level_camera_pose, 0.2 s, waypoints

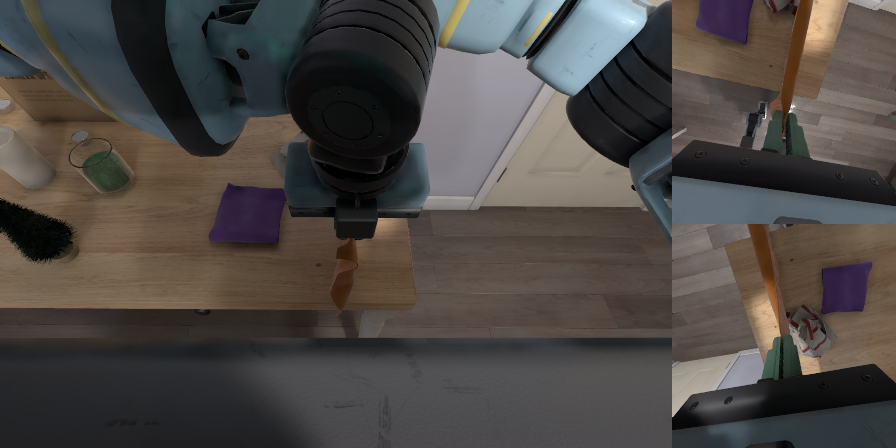R 12 312 391, 1 100 -4, -100 1 -2, 2. L 17 313 188, 1 99 12, 100 0 -1, 7. Base. Head 0 58. Camera 1337, 0 85 53, 100 0 0
R503578348501600496400501498002 L504578297501599512600500499007 B500500500 E500500

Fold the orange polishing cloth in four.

R505570349501600497400501500000 L506571297500599512600500500007
